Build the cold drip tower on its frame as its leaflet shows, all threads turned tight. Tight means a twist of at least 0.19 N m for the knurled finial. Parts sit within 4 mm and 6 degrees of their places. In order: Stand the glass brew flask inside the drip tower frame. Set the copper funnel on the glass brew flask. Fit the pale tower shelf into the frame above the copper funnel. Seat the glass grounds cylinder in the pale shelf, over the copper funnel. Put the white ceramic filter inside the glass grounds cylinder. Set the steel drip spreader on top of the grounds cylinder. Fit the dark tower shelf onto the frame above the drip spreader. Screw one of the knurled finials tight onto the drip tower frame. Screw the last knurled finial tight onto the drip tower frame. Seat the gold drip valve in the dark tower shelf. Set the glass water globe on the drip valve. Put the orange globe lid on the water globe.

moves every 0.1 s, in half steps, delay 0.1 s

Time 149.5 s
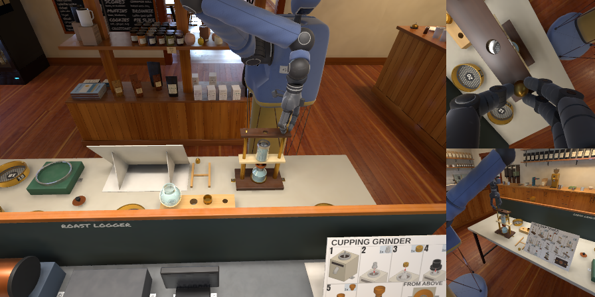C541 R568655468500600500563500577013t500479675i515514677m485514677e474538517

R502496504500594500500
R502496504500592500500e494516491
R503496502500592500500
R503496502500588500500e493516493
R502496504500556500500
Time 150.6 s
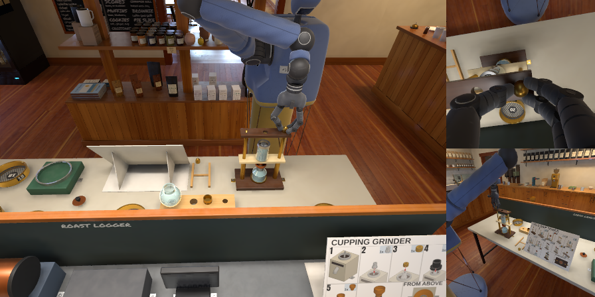C541 R568655468500600500598500482013t500479675i515514677m485514677e472542515

R502492504t500498500i500502500m500502500
R502468504t500497500i500503500m500503500
R503444502t500497500i500504500m500503500e502474521
R502432504t500495500i500509500m500510500e514446539
R504438505t500497500e516446540
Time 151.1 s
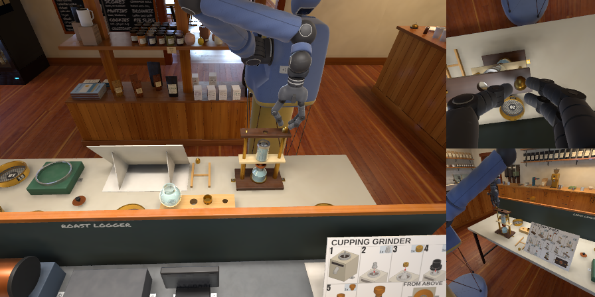C541 R568647468500600500598500483021t500475676i515519677m485518678e472539517

R503460502t500498501i500507501e510472521
hold
R500500500
R502500501500502500500i500501500
hold
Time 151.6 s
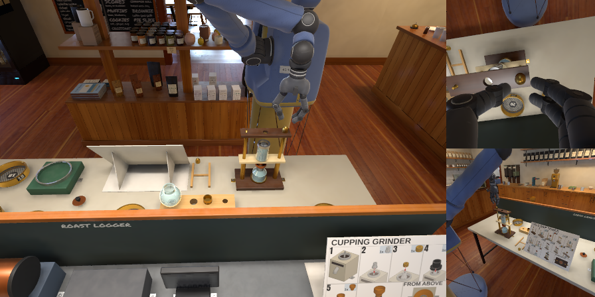C541 R568640468500600500598500482032t500472677i515526678m485526678e475531523

hold
hold
hold
B500498499
B501494497
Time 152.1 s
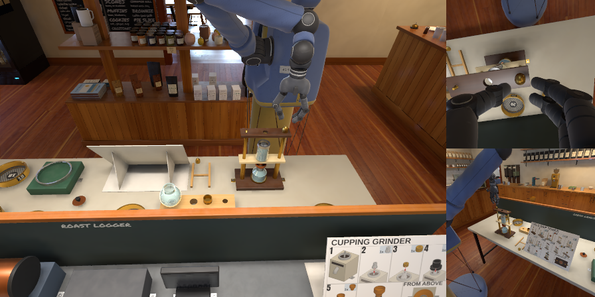C541 R568640469500600500598500482032t500472677i515527678m485526678e475531523

B501487493
B502480489
B503473485
B503467482
B503462480
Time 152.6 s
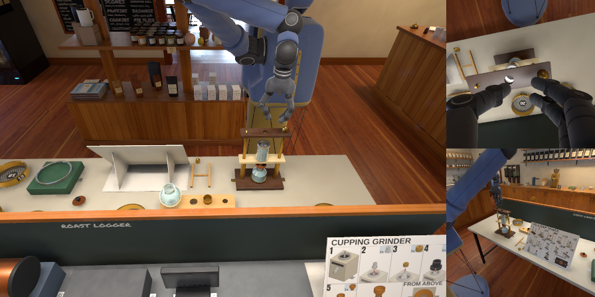C541 R551640468500600500597500478032t500472677i515527678m485526678e462532526

B504458477
B504455475
B504452474
B504450473
B505449472
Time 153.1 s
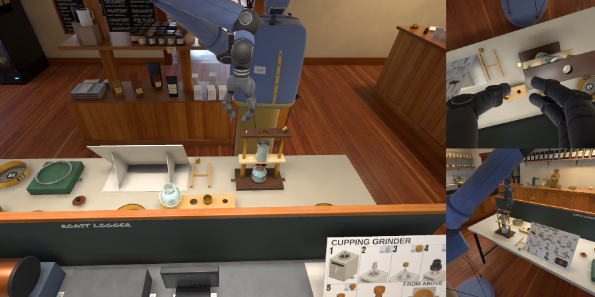C541 R512640470500600500595500469032t500472677i515527678m485526678e430531536

B505449472
B504451473
B504453475
B504456476
B503461478
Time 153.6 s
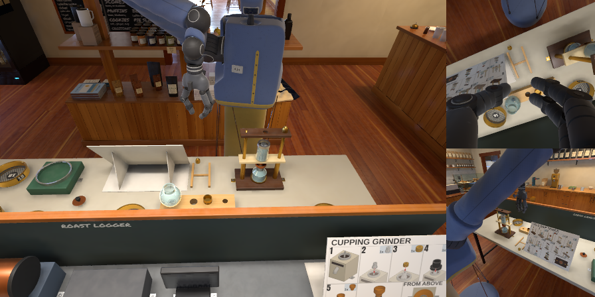C541 R468640476500600500591500459032t500472677i515527678m485526678e394531550

B503466482
B503472485
B502478488
B501484491
B501491495
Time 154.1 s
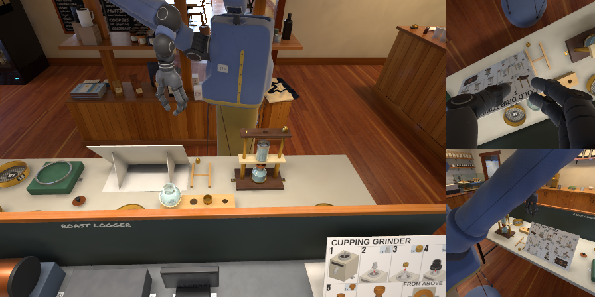C541 R443640482500600500589500454032t500472677i515527678m485526678e372531561

hold
hold
hold
hold
hold
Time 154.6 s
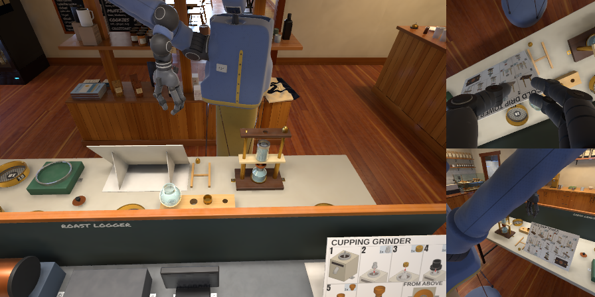C541 R442640483500600500588500453032t500472677i515527678m485526678e369531563

R502474504500484500500t500499500i500501500m500502501
R508452506500466500500
R523454516500452500500
R536472525499442502500e517476514
R539518528499436502500e512492496
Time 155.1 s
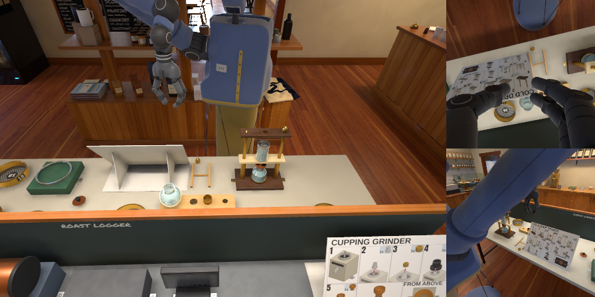C541 R444633485500600499598500481034t500471677i515528678m485528678e370528566

R539564528502434501500e498516474
R535586527503434500500e495528465
R533590526501434498500e496528463
R532586525498436499500e498528462
R533588526498434499500e499532456
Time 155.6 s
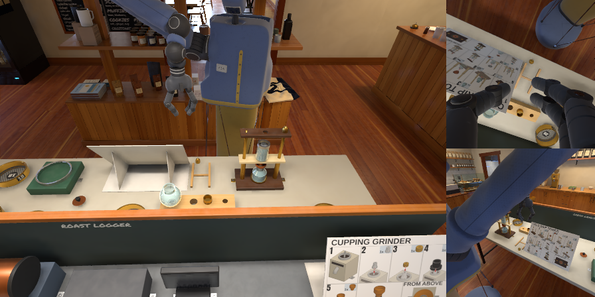C541 R453652492500600500590500543035t500471677i515528678m485528679e373529560

R532588525500434500500e502536452
R527588521500436500500e506538450
R525590517498434499500e504542449
R521592515498434499500e506546446
R517592514500434500500e507548444
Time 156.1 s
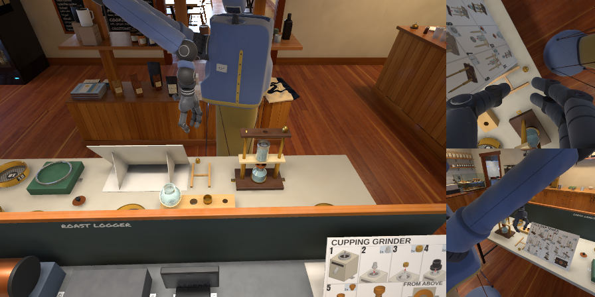C541 R461678498500600500546500589035t500471677i515528678m485528679e376538545

R515594513500434500500e507552444
R513592509498436499500e508556447
R511592508498436499500e509558448
R508588506500438500500e508560450
R507582505500446500500e505562455
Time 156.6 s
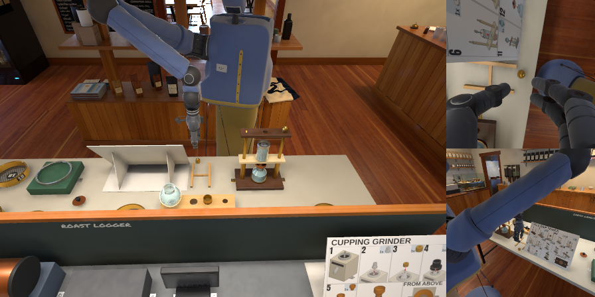C541 R464705500500600500485500599035t500471677i515528678m485528679e381552529

R503562502498466499500e487568469
R500542503498484499500e470570484
R500522503e476546493
Re491518499
hold
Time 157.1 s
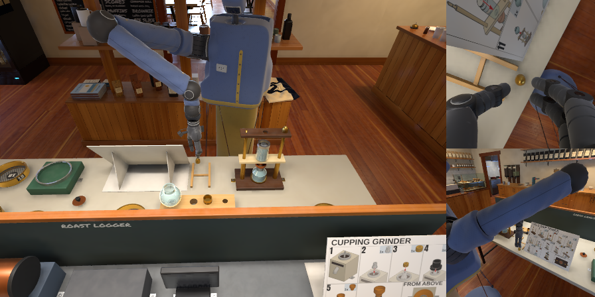C541 R464719500500600500463500593035t500471677i515528678m485528679e379567521

hold
R507518500e488542489
R509542501e486576478
R507556500e489574478
R504554501
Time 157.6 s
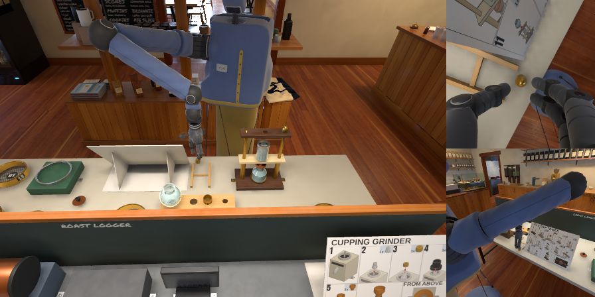C541 R465725500500600500463500593035t500471677i515528678m485528679e378575518

R503546502499500502500
R503534502
R503518502
hold
hold
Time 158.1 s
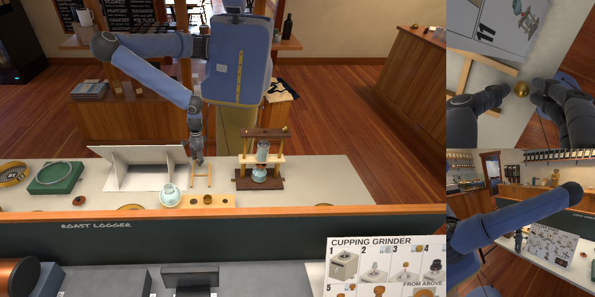C541 R465734501500600500463500593034t500471677i515528678m485528678e379585513

Rt500505500i500495500m500495500
hold
Ri500495500m500495500
Rt500505500i500495500m500495500
Rt500505500i500495500m500495500
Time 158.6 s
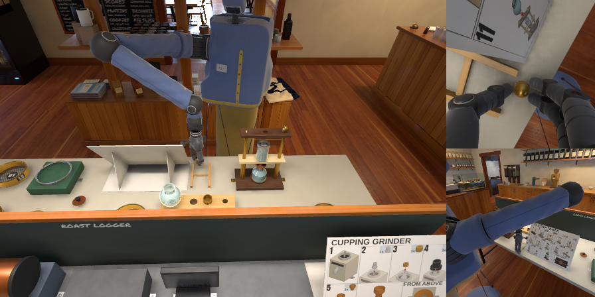C541 R465734500500600500463500593026t500475677i515523678m485524678e379585514

Rt500505500i500495500m500495500
Rt500505500i500495500m500495500
Rt500505500i500495500m500495500
Rt500501500i500499500m500495500
Rt500504498i500497499m500497499
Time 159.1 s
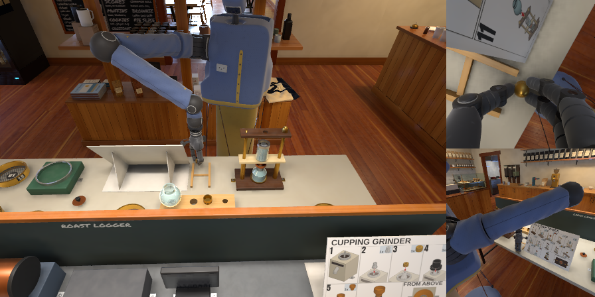C541 R465734500500600499463500593017t500479677i515518679m485518679e379585514

Rt500512496i500492497m500493497
R502502501t500519492i500487495m500488495
R503484500500496500500t500521491i500485494m500486494
R504452501500488500500i500485494m500486494
R510420497500472500500t500518492i500484494m500485494e501438523
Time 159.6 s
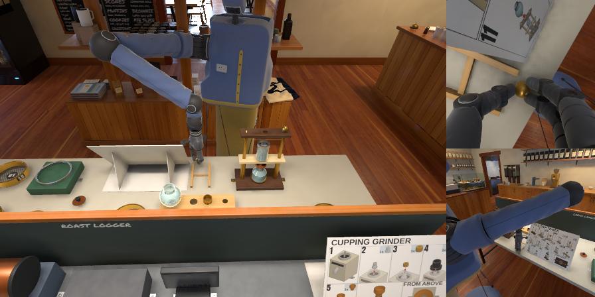C541 R465732500500600500461500592013t500481676i515517678m485517678e378585514

R519400494502450501500e513420524
R534392487502434501500e521416522
R546394476500430500500e535420517
R555400470500430500500e544426511
R559406468502430501500e549432507
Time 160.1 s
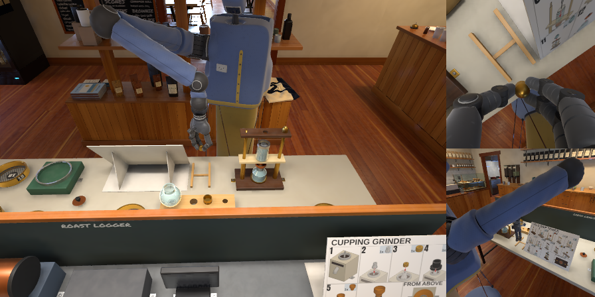C541 R473705496500600499419500559013t500481676i515517678m485516678e384563520

R563406466502430501500e551436507
R565408467500430500500e550438508
R563406469500428500500e552438512
R562408468500430500500e551442514
R563406466500430500500e555442516
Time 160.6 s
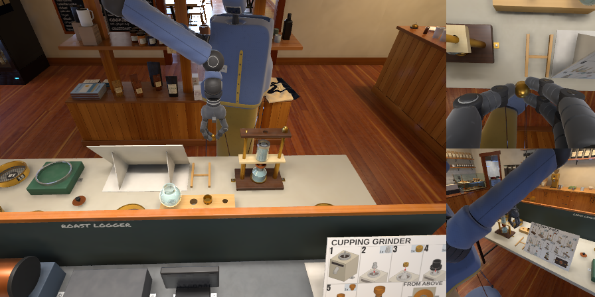C541 R490679486499600500400499494013t500481676i515517678m485516678e399543522

R565406467500430500500e556442517
R565408467500430500500e559446520
R565408467500428500500e563446522
R562408468500430500500e564448523
R563406466500430500500e568448525
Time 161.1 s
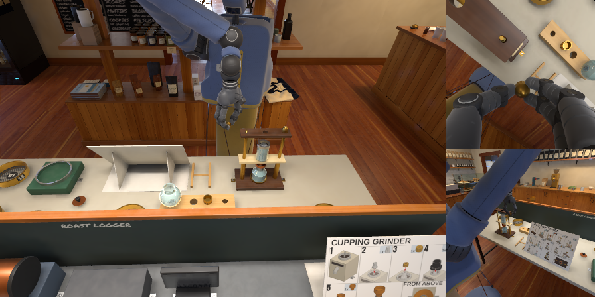C541 R508654477499600500427499432013t500481676i515517678m485516678e417526528

R565426467500430500500e572460516
R565464467500434500500e572478502
R550498474500450500500e556496490
R525522488500474500500e524510483
R506528499500492500500e501514484
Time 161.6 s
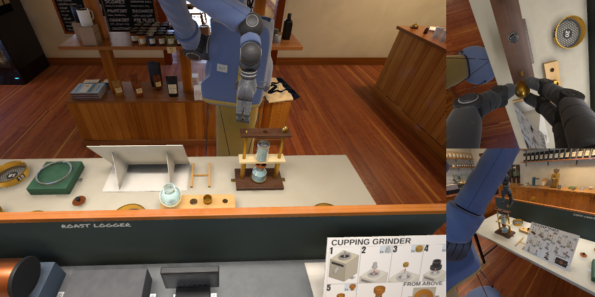C541 R523642468499600500475500403013t500481676i515517678m485516678e436517532

R500518503498498499500e496510488
R502504504498498499500
R503498502
hold
hold
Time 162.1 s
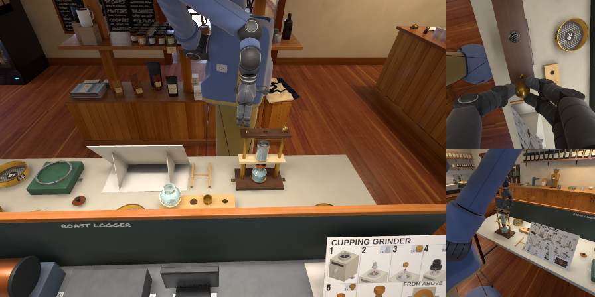C541 R523646468500600500477500403013t500481676i515517678m485516678e437518530

hold
R503500502
R506502502
R509506501
R510506500
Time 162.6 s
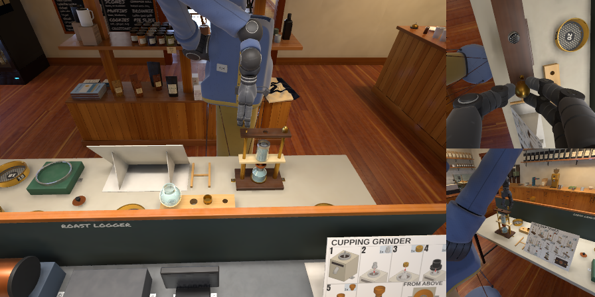C541 R523647468500600500477500403013t500481676i515517678m485516678e437519529

R510506500
R507506500500502500500
R507506500
R507506500
R507506500
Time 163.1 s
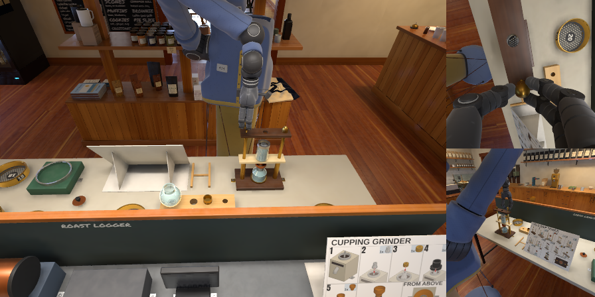C541 R525649467500600500477500403013t500481676i515517678m485516678e438520527

R506508502
R503508502
R503508502
R503508502
R503508502
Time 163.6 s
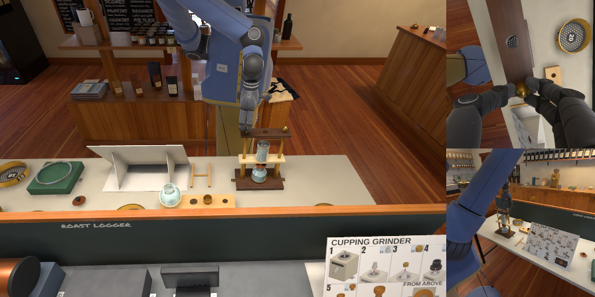C541 R525652467500600500476500403013t500481676i515517678m485516678e439522526

R503508502
R503508502
R502506501
R502504501
hold
